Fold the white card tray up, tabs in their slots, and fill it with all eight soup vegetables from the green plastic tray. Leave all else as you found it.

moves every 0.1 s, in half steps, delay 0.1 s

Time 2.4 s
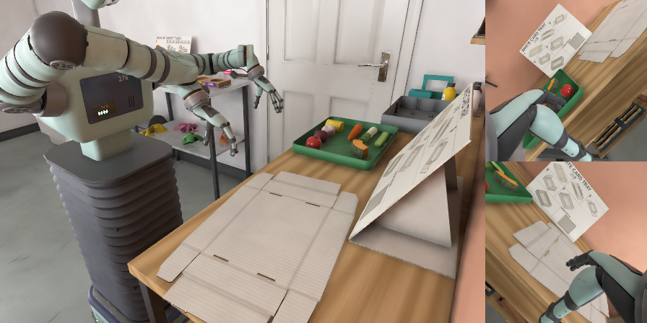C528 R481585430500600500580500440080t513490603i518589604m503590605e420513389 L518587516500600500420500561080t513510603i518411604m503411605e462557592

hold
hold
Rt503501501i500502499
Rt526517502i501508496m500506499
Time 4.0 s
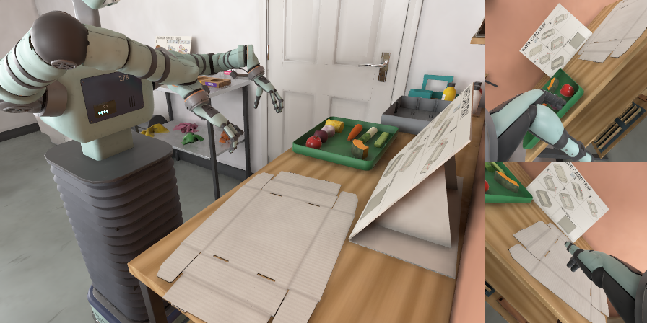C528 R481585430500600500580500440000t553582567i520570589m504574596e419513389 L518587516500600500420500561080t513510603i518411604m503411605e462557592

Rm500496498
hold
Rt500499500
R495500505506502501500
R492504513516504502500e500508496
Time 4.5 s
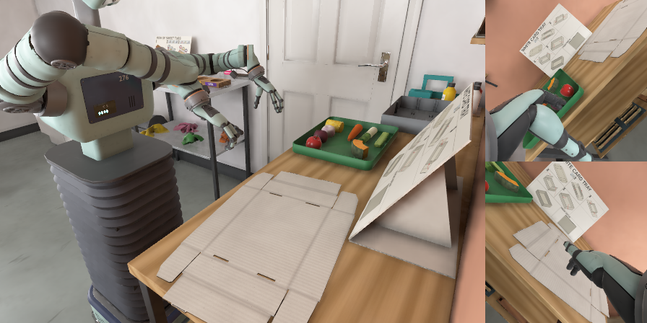C528 R481585430500600501580501439000t554581567i520568588m504571594e420514388 L518587516500600500420500561080t513510603i518411604m503411605e462557592

R487510523526506505500e496512485
R482512534537510509500e496520483
R478508546551514510500e493526475
R477504556563520512500e491534471
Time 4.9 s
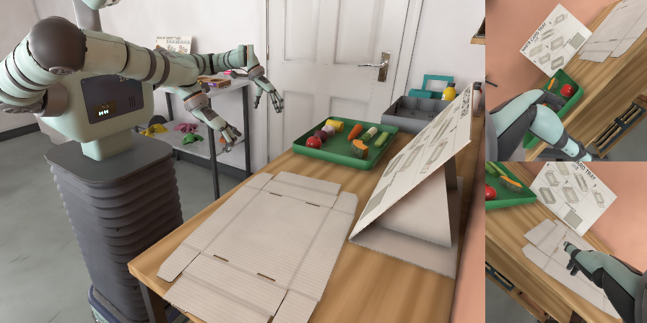C528 R478588437495597524575519437000t554580567i520568588m504571594e418517385 L518587516500600500420500561080t513510603i518411604m503411605e462557592

R478492566575526515500e488534468
R481476570584532518500e482542462
R486454569594540521500e477548457
R495432560604550527500e473552456
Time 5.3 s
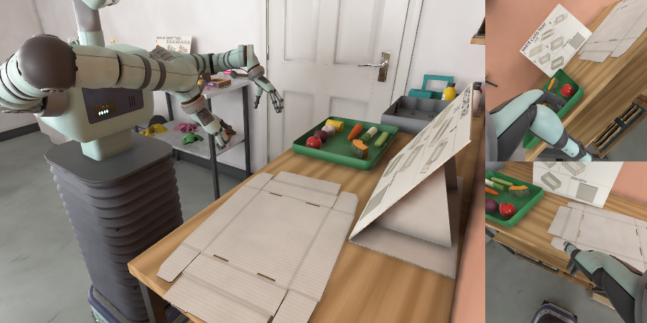C528 R474584454496567574557563446000t554580567i520568588m504570594e415525377 L518587516500600500420500561080t513510603i518411604m503411605e462557592

R509410541613556532500e467556456
R524390515620562537500e461560455
R541378477626568543500e457564457
R555378430629574548500e451568458
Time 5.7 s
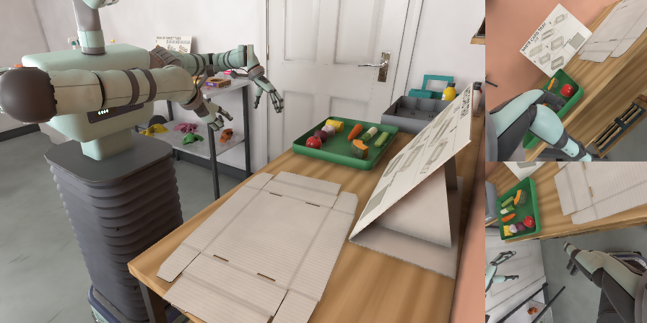C528 R479561461530491595521598502000t554580567i520568588m504570594e407537367 L518587516500600500420500561080t513510603i518411604m503411605e462557592

R560392382633576552500e442568459
R560420340634578554500
R549456307636580555500
R532492286637580553500
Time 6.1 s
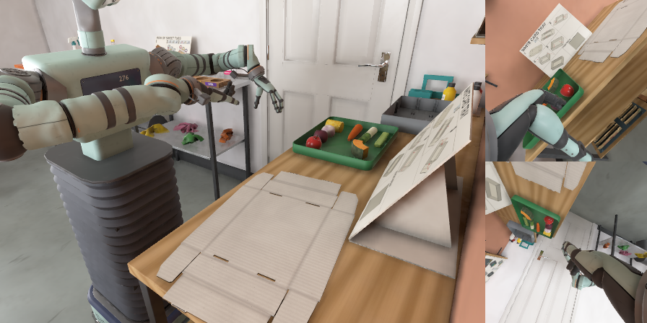C528 R495539430584451524512559580000t554580567i520568588m504570594e393549359 L518587516500600500420500561080t513510603i518411604m503411605e462557592

R510524280635578550500e436556480
R489542293634576544500e445548487
R471550321630576538500
R457550354625574533500
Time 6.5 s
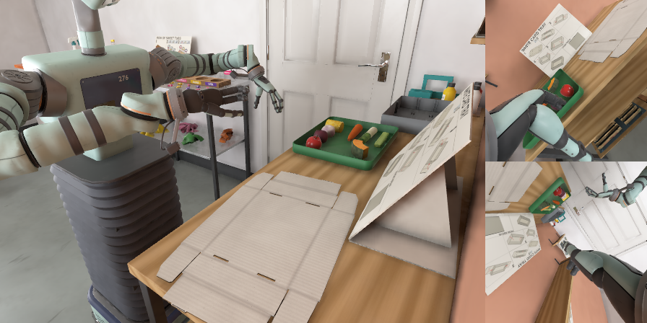C528 R497547382583505444556480581000t554580567i520568588m504570594e381558356 L518587516500600500420500561080t513510603i518411604m503411605e462557592

R445552385615570528500
R434554412606566525500
R427554437594562523500
R425548457582556524500
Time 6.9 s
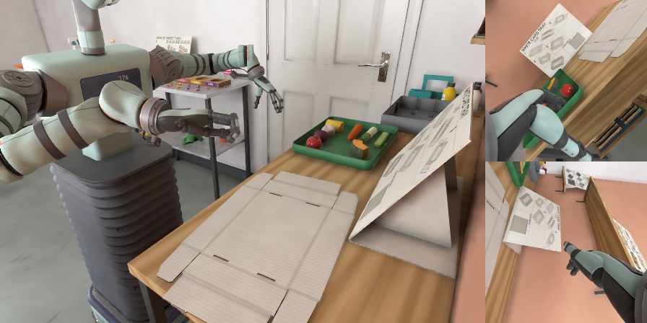C528 R483562359543571445588454510000t554580567i520568588m504570594e376561355 L518587516500600500420500561080t513510603i518411604m503411605e462557592

R427540473570552522500e488504499
R429530483560546521500e492510501
R436522492548538520500e492508501
R444516497538530519500e494504499
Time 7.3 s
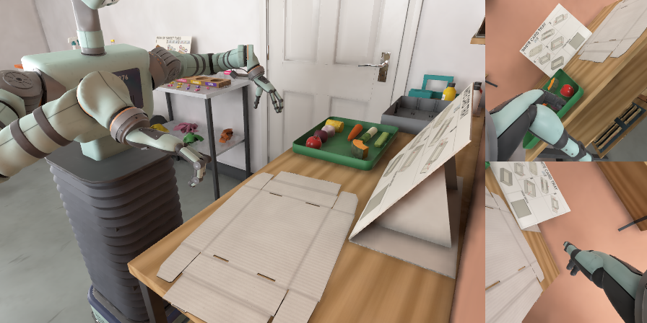C528 R467571354515596477588477459000t554580567i520568588m504570594e373563355 L518587516500600500420500561080t513510603i518411604m503411605e462557592

R452510498530524516500e494504499
R462506497523520513500e496504500
R472502499517514510500e498502500
R480500500509508505500e500502500
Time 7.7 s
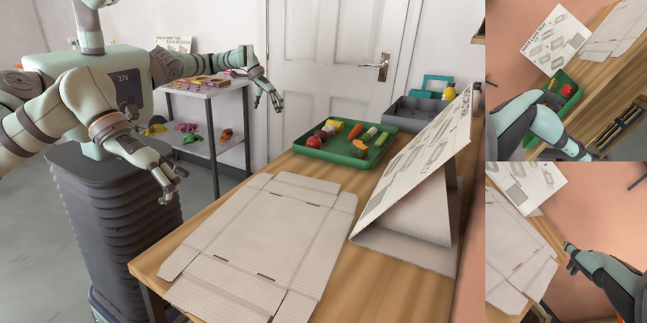C528 R458574354502600497581497442000t554580567i520568588m504570594e372563355 L518587516500600500420500561080t513510603i518411604m503411605e462557592

R490498501504504502500
hold
hold
hold
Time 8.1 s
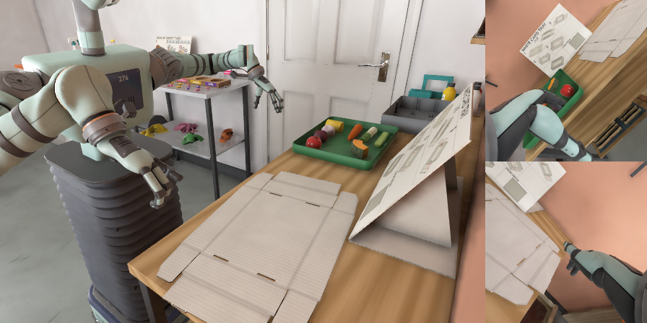C528 R456575354500600500580500440000t554580567i520568588m504570594e372563355 L518587516500600500420500561080t513510603i518411604m503411605e462557592

hold
R496494502
hold
R496496500
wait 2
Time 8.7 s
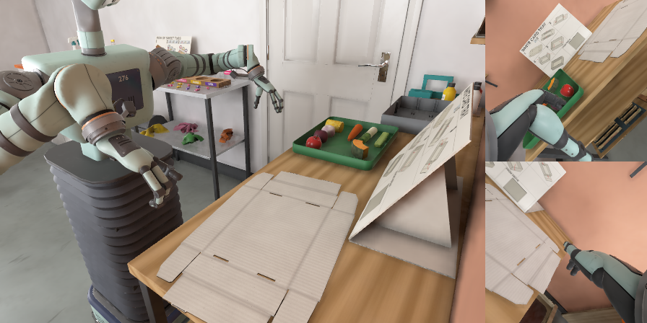C528 R456574354500600500580500440000t554580567i520568588m504570594e371563354 L518587516500600500420500561080t513510603i518411604m503411605e462557592

hold
R525516479497498496500 L513500459500498500500
R551536458493496489500 L526504420
R556540456493494489500 L528504419502498500500
R547534461495494491500 L522502430500498502500
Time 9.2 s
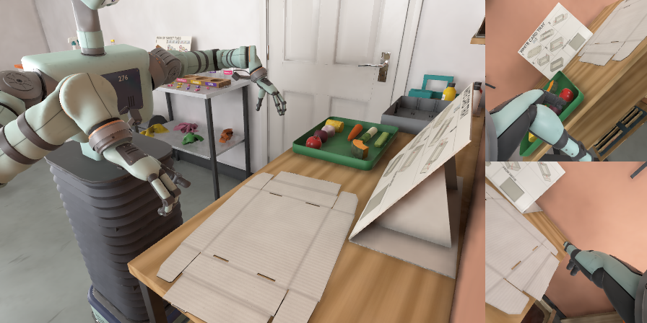C528 R463579349504600497581495441000t554580567i520568588m504570594e376569357 L522588505499600501420499560080t513510603i518411604m503411605e475545585

R540528467495496491500 L518500438498496500500e553428446
R538526470493496491500 L519498446498496500500e553488448
R540526471493496491500 L521498444500496500500
R544528467493496489500 L520502436
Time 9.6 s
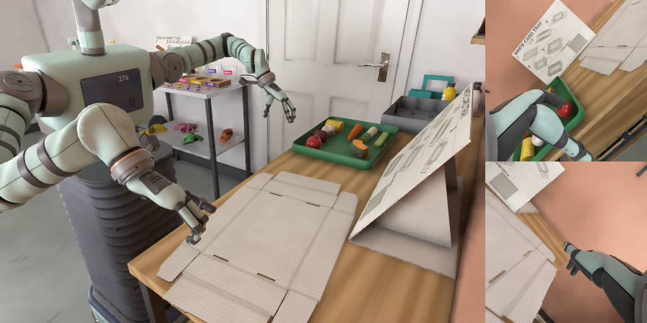C528 R473586341510599494583489445000t554580567i520568588m504570594e381573360 L527589492498600501418498557080t513510603i518411604m503411605e486542574

R551536460493496489500 L525504424500498500500
R560542453491494489500 L529504411500496500500
R562546451492494487500 L530504403
R560552455493496487500 L530502405500498500500
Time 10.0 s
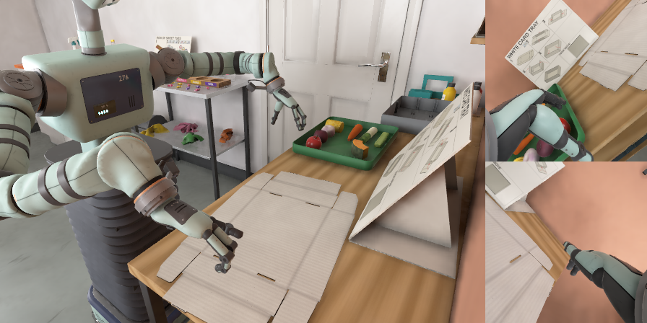C528 R486595332517598490583480449000t554580567i520568588m504570594e389574364 L534591474497600502417496555080t513510603i518411604m503411605e498557555

R553560462495496491500 L529502407500496500500
R544564469495498495500 L529504407
R526544483 L531504407498496500500
L531504409498494500500
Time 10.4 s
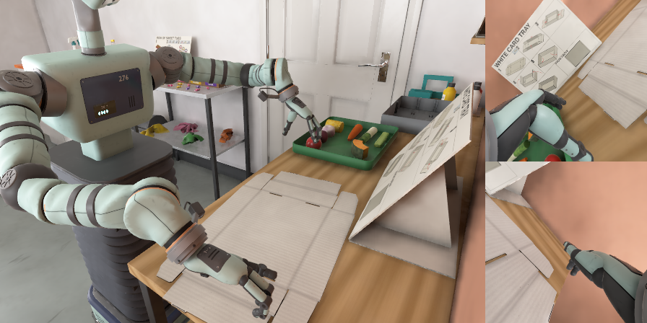C528 R497609323522597488583475451000t554580567i520568588m504570594e400573370 L541592453496600503416495554080t513510603i518411604m503411605e504563532

L531508409
R496496502 L535518414500496498500
L540540432
L542560455498498500500
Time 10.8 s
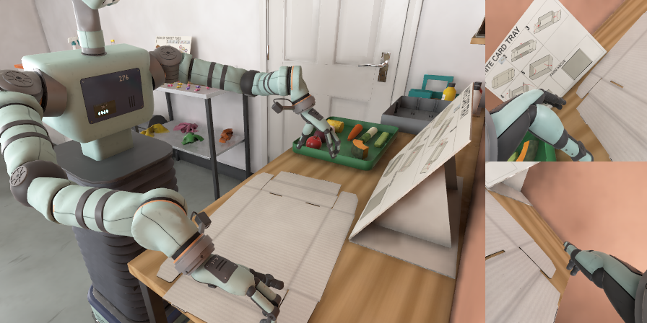C528 R498609323522597487583474451000t554580567i520568588m504570594e401573370 L549596433495600504414494551080t513510603i518411604m503410605e504564510

L529544479
L510516499
hold
hold
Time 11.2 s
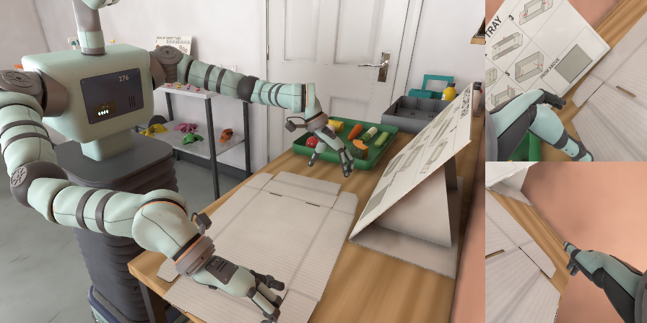C528 R498610323522597487583474451000t554580567i520568588m504570594e400573370 L554604428495600503414494551080t513510603i518411604m503410605e503566506

hold
hold
hold
R500496504 L498496502
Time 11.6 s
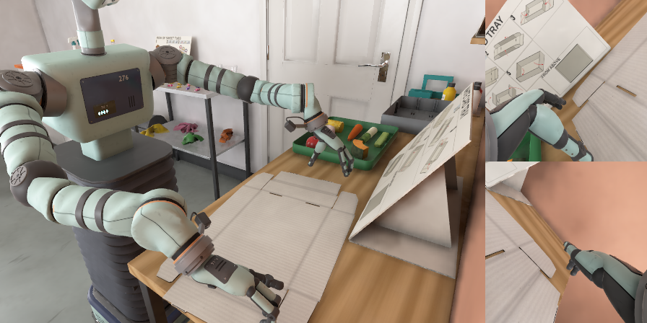C528 R498610323522597487583474451000t554580567i520568588m504570594e401573370 L554604429495600503414495551080t513510603i518411604m503410605e503566506

hold
L498494504
R496496503
hold
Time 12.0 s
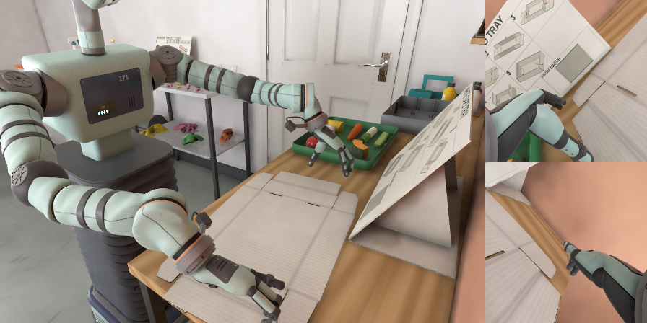C528 R498609323522597487583474451000t554580567i520568588m504570594e401573370 L554604429495600503414495551080t513510603i518411604m503410605e503566506

R498510504 L498510502
R498538504 L498540502
R498552504 L498554502
R498542502 L498542502
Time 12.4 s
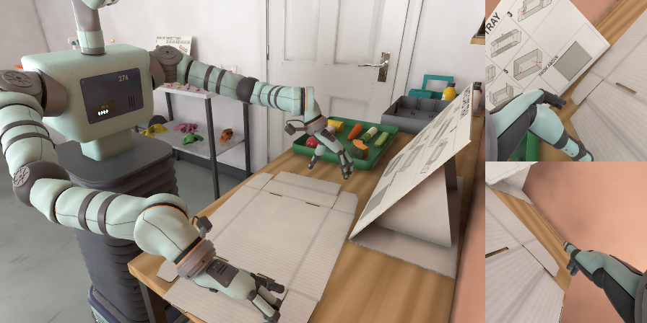C528 R498615324522597487583474451000t554580567i520568588m504570594e402575372 L554610429495600503414494551080t513510603i518411604m503410605e501569506

R496524502 L498524502
R496506503
hold
hold
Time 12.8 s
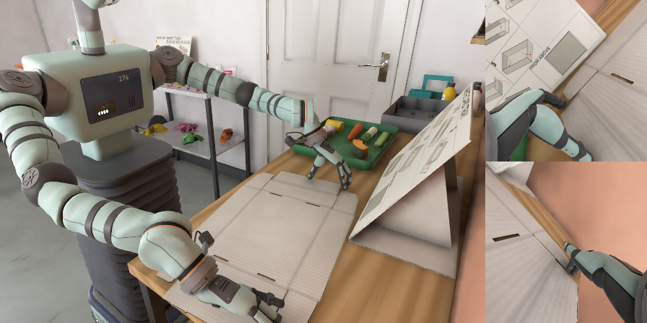C528 R498620324523597487583474451000t554580567i520568588m504571593e403576373 L554614429496600503414495551080t513510603i518411604m504410605e501571506

hold
R469500520502502500500 L478500514500502500500
R443502539502504500500 L456500527500506500500
R434500544500506500500 L439500541500508500500m500503501
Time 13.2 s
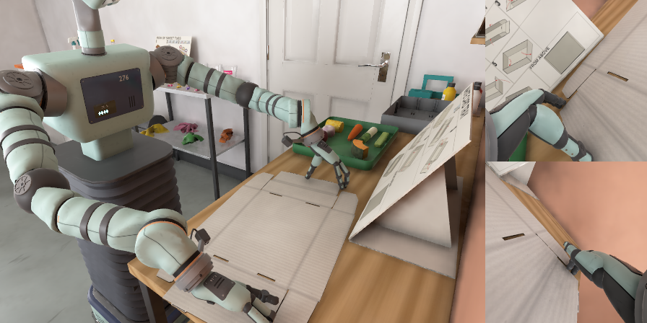C528 R493620327523596487582474450000t554580567i520568588m504573593e393582370 L550615432496600502415496552080t513510603i518411604m503407604e501573512

R441500541500506500500m500497500 L430498546500508502500m500504501
R447500538502504500500 L428498548502508502500m500504501
R449500536502504502500 L432500548502508502500
R449500536502504502500m500498500 L441500541502508504500
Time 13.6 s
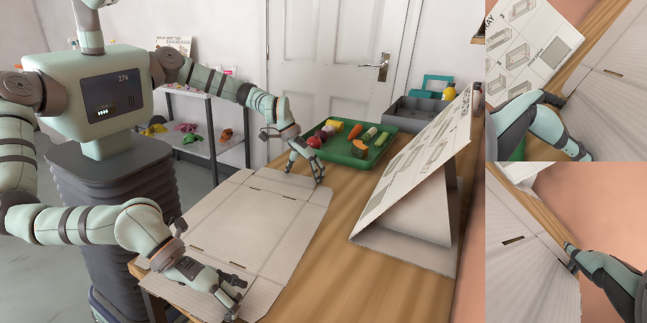C528 R481620336522596485580473447000t554580567i520568588m504571593e380590370 L535615441497600502418497557080t513510603i518410604m503410605e500576527

R449500536502504500500 L450498532502506504500
R447500536500506500500 L469500520502504502500m500503501
R445500536500506502500m499498501e453518504
R443500539502504502500
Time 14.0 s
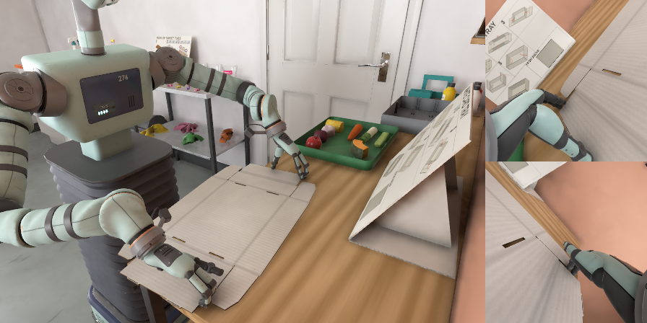C528 R470620343522596484578473444000t554580567i520568588m504571593e369595371 L528615446497600503420496560080t513510603i518410604m503409605e500576533

R445494542502504502500 L496494498m500504501
R479468528502504502500 L490466485i500501501
R525440511503502504500m501499500 L478438467500502500500
R558446519507500509500m501501500 L451448456498506500500m500499500
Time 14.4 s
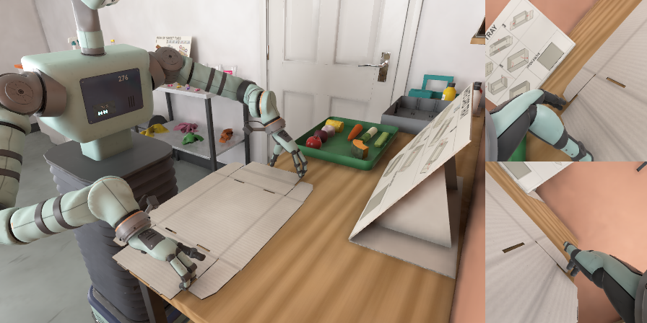C528 R466614349520597485577475442000t554580567i520568588m503569594e367596371 L526608442497600503421496561080t513510603i518412605m503413606e501573529

R577466533510500513500 L423472451498510500500i500498499m500498499
R584478542510500513500 L411486451498510498500
R583484544510500513500i499493497m500493496 L409490453498508498500
R583486544510500513500i499494496m500494495 L407490453498510498500i500497499
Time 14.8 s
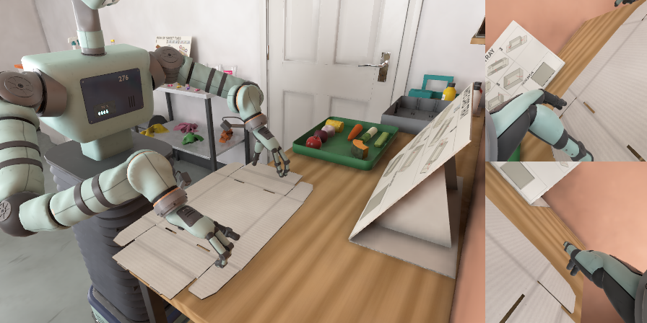C528 R484609357509599493579489440000t554580567i520566588m504569593e390590374 L508604431498600502425498566080t513510603i518414605m503411605e501574519

R582490542508500513500t499501500i500494496m500494496 L407492451498510500500
R570512537507500511500t497502500i500495498m500495497 L409492451498510500500
R553532529507500507500t500500501i500499500m500499501 L411496451498508498500
R526522515504500502500t501499500 L422516458498508498500
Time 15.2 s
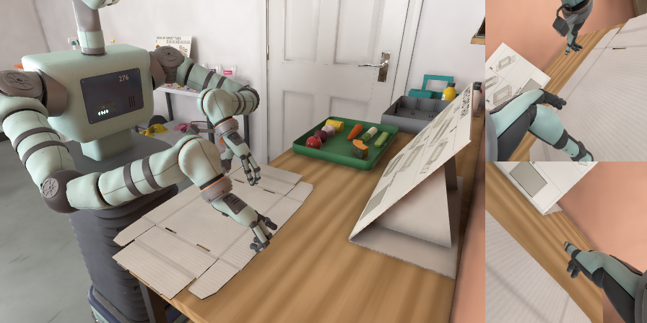C528 R499612366500600500580500440000t552581567i519559584m504562588e407583382 L489604420500600501430499571080t513510603i518412605m503411605e498576504

R505506505 L439534469498506500500
L464526484
L486506496
hold
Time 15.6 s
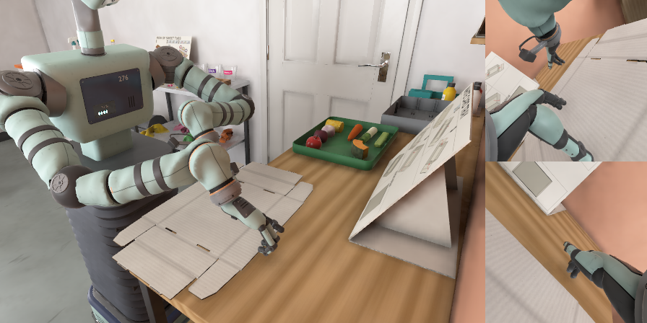C528 R500613366500600500580500440000t554580567i519561584m504563590e408583383 L481609415500600500431500573080t513510603i518412604m503411605e495580499

hold
L500498502
R498500500e500488500 L500500500
Re500478504 Le493486505
